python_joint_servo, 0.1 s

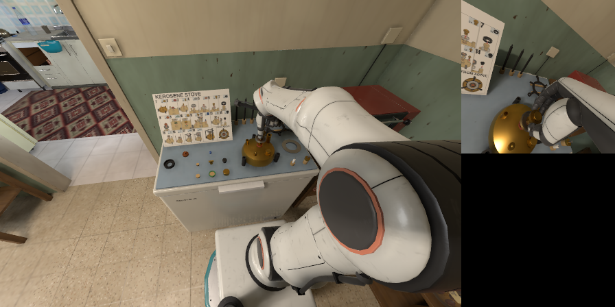R joints 6 -9 123 -39 41 36, 556 -89 196, 0 0 -100, 84 -54 0, 29, tips 22 41 176, 34 92 178, 9 92 178, -15 60 80, -31 59 72. Torso joints 495. Base. Head -8 50. Camera 17 145 708, 64 -9 -77, -14 -99 0
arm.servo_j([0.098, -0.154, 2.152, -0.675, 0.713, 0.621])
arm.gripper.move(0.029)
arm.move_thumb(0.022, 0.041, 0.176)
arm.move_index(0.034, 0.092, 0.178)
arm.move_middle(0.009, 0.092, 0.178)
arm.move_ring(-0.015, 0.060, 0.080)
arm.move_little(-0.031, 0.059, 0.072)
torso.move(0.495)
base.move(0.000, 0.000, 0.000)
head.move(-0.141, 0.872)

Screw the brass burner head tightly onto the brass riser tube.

arm.servo_j([0.012, -0.099, 2.094, -0.910, 0.935, 0.960])
arm.gripper.move(0.015)
arm.move_thumb(0.024, 0.058, 0.172)
arm.move_index(0.033, 0.083, 0.176)
arm.move_middle(0.009, 0.084, 0.175)
arm.move_ring(-0.015, 0.061, 0.080)
arm.move_little(-0.031, 0.059, 0.073)
